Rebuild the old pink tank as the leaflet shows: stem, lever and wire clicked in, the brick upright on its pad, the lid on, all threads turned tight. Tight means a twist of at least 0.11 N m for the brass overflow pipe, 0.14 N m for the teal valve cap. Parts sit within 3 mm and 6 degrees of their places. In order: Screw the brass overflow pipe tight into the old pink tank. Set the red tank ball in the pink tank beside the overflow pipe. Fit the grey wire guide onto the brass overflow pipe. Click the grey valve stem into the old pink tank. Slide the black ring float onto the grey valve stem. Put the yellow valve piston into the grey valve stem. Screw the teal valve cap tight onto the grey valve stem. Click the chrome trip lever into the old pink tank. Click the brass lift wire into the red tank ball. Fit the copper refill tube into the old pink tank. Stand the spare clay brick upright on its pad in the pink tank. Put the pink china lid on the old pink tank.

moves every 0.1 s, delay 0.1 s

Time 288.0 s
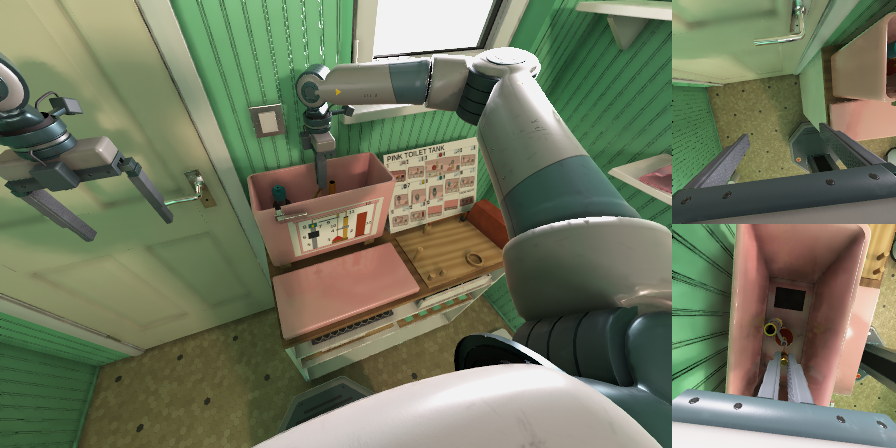C548 R491610384500600501533501406011e571535356 L398589322500600500594500534128e348534254 E480548

hold
hold
R501502499
R501505500
R501508500
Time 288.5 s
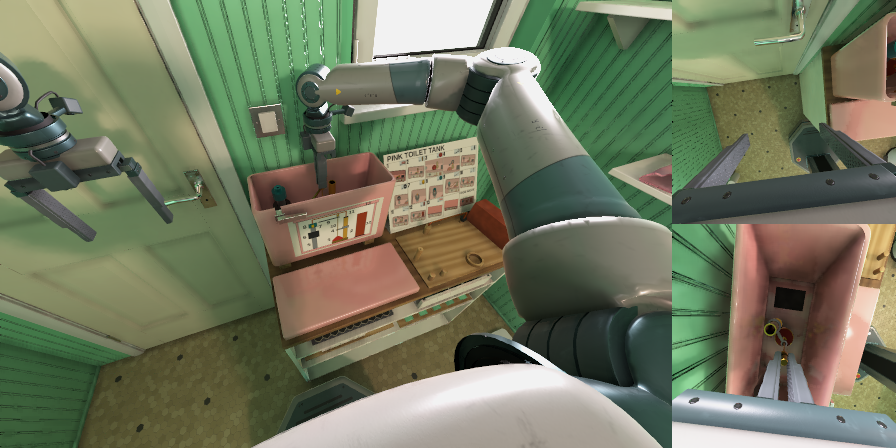C548 R491610384500600501533501406011e571535356 L398589322500600500594500534128e348534254 E480548

R501510499
R501506499
R501501499
R501499499
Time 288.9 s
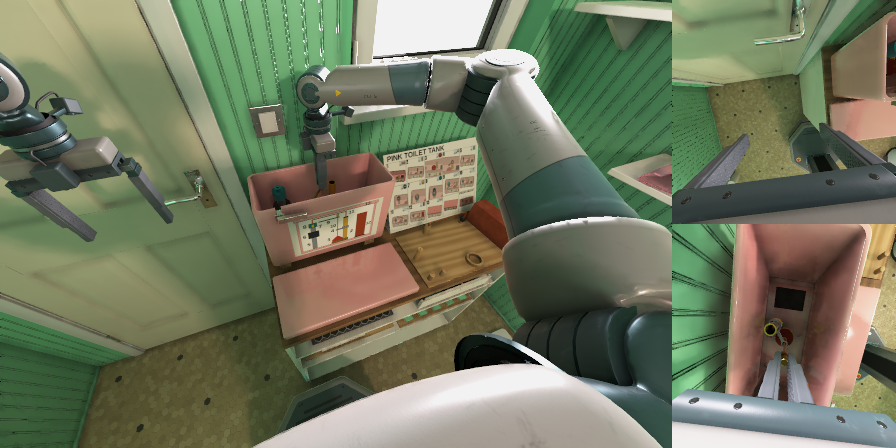C548 R491611384500600501533501406011e571536356 L397589322500600500594500534128e348534254 E480548

hold
hold
hold
R501499499500500500518
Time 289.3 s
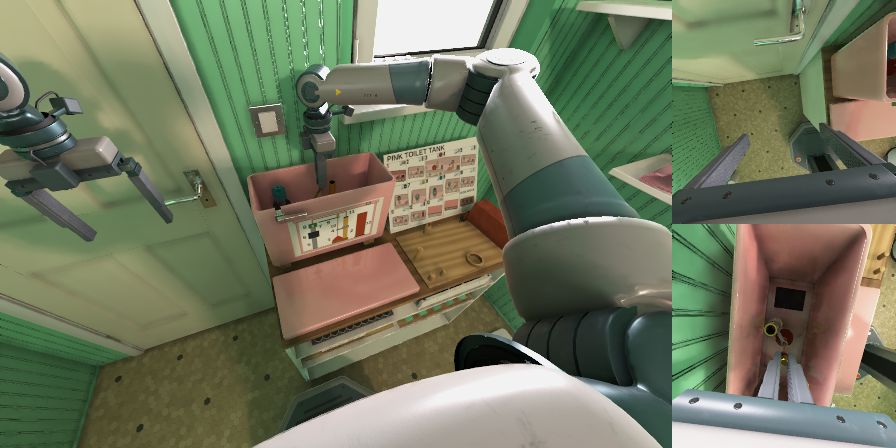C548 R491610384500600501533501406011e571535356 L398589322500600500594500534128e348534254 E480548

hold
hold
hold
R501493499
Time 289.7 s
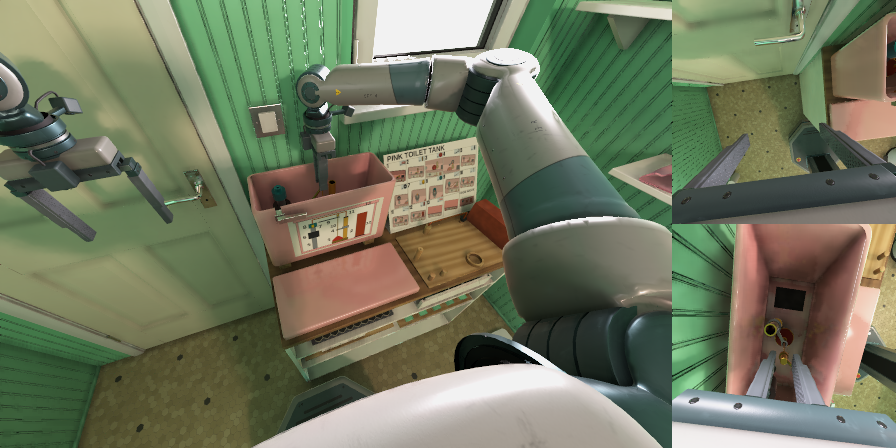C548 R491610384500600501533501406029e571535356 L398589322500600500594500534128e348534254 E480548

R501482498
R501472499
R501468499
R507472499
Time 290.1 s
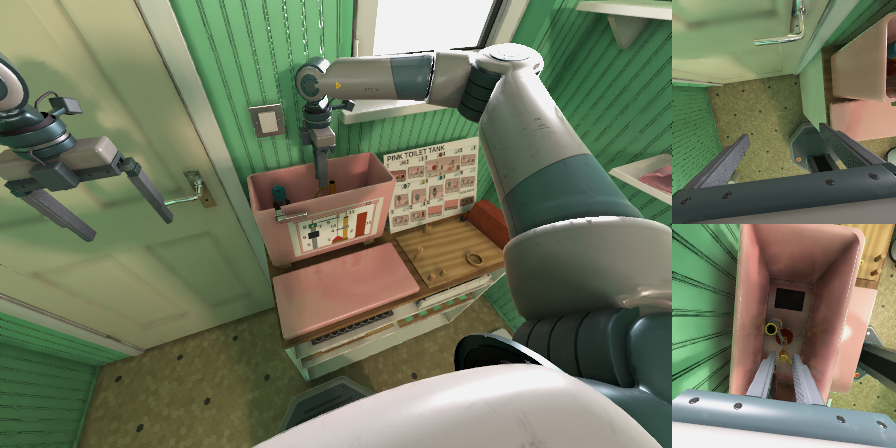C548 R491604384500600501533501406029e572532355 L398589322500600500594500534128e348534254 E480548

R516479500
R533488502500500500496
R550494504
R565498506e554503487
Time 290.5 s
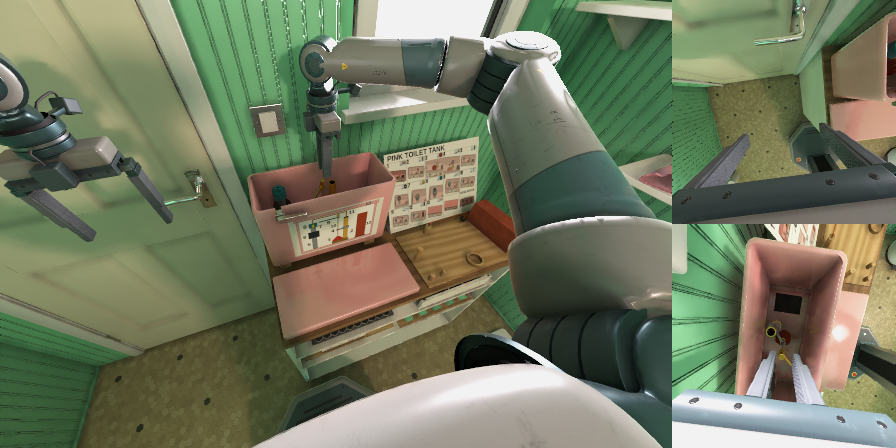C548 R495598384500600501533501406028e576530354 L398589322500600500594500534128e348534254 E480548

R575500507e560505483
R580502507e562507479
R581504507e560512477
R581505506e556512475
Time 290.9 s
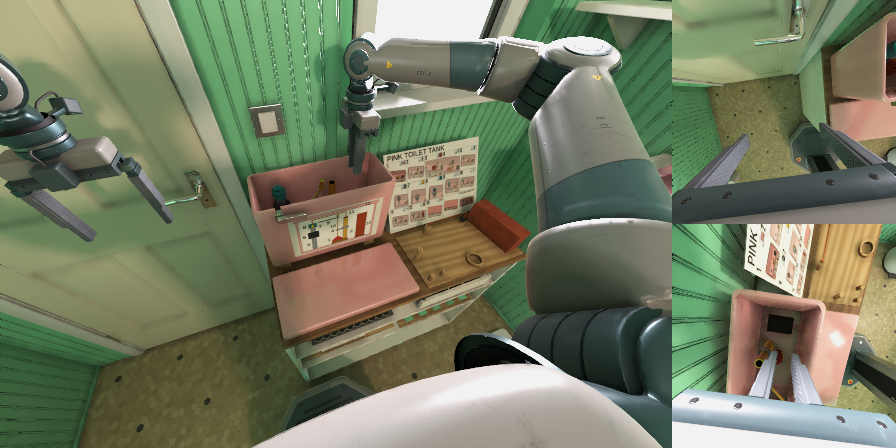C548 R522598387500600501533501406025e602532346 L397589322500600500594500534128e348534254 E480548

R581505506e553513473
R581505506e550512471
R581505507e546512470
R581505507
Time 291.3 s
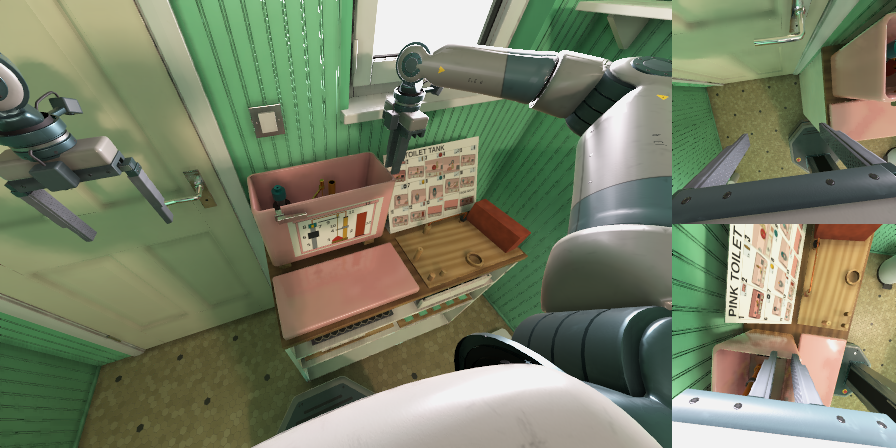C548 R550600390500600501533501406025e621537335 L397589322500600500594500534128e348534254 E480548

R580505507
R580507506
R579510507
R577518506
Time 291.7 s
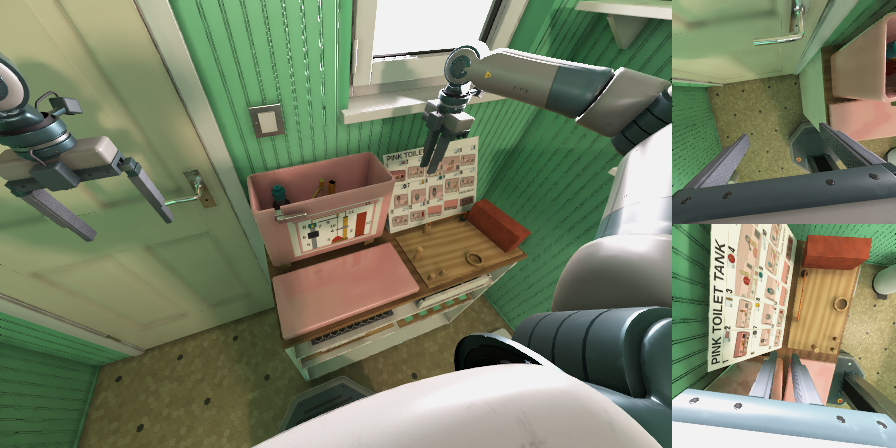C548 R578603392499600501533501406025e634542324 L397589322500600500594500534128e348534254 E480548

R573528506
R565541504500500500500e516513483
R554554504e512515487
R540564502e505515496
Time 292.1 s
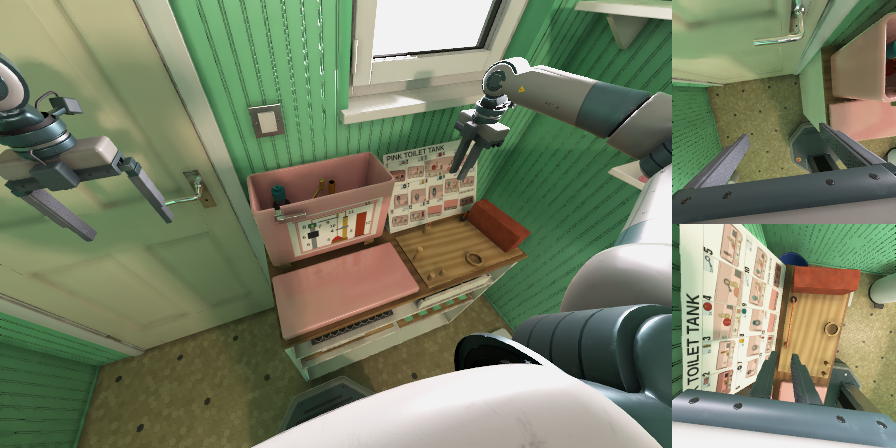C548 R603614395499600500533500406025e641547317 L397589322500600500594500534128e347534254 E480548

R526572501500499499500
R514573500
R506569499
R501558499
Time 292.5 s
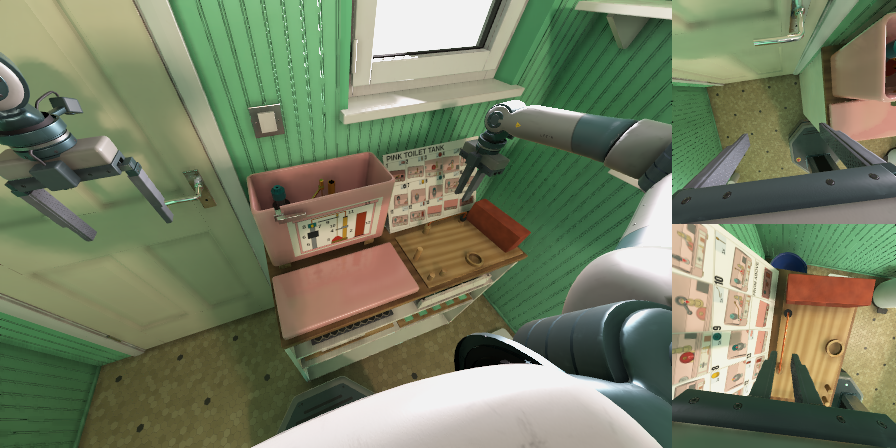C548 R612638396499600499534499406025e640553318 L397589322500600500594500534128e347534254 E480548

R499543499
R498526499
R499512499
hold
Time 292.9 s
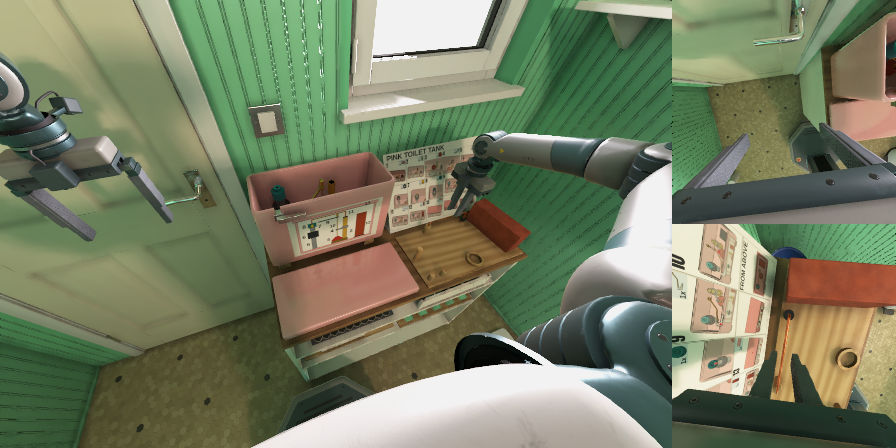C548 R612653396500600499534500406025e639557320 L397589322500600500594500534128e347534254 E480548

hold
hold
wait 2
R498498498
R497498498
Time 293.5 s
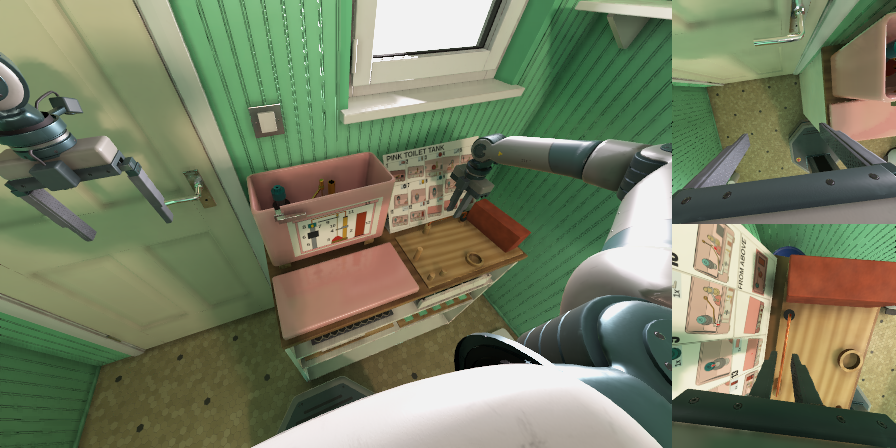C548 R612654396499600500534500406025e639557320 L397589322500600500594500534128e347534254 E480548

hold
hold
hold
R499505499
R498511499501501499500
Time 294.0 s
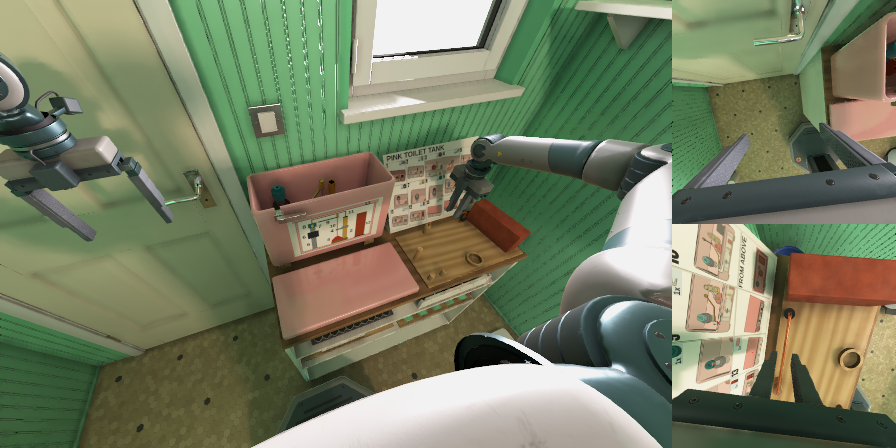C548 R612654396499600500534500406025e639557320 L397589322500600500594500534128e347534254 E480548

R498515499
R498514499
R499509499500500500500
hold
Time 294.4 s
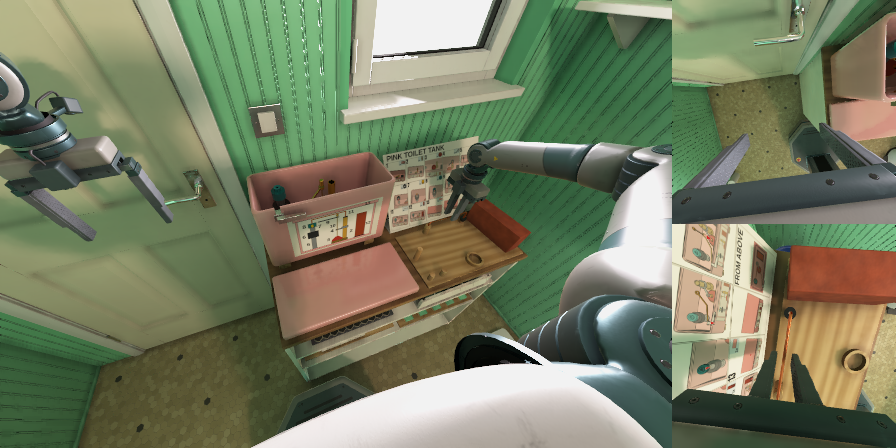C548 R611658396500600500533500406025e638558321 L397589322500600500594500534128e347534254 E480548

hold
R500498498500500500474
hold
hold
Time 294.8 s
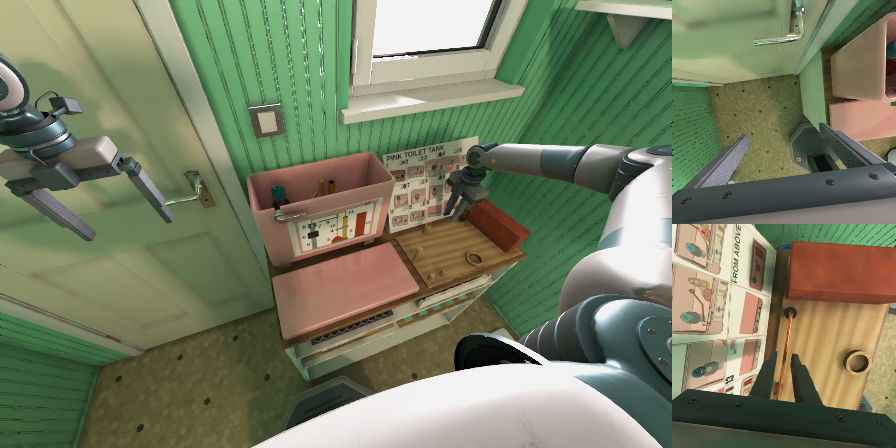C548 R611660396500600500533500406008e637559321 L397589322500600500594500534128e347534254 E480548

hold
R499497499
R499491499
R499483499
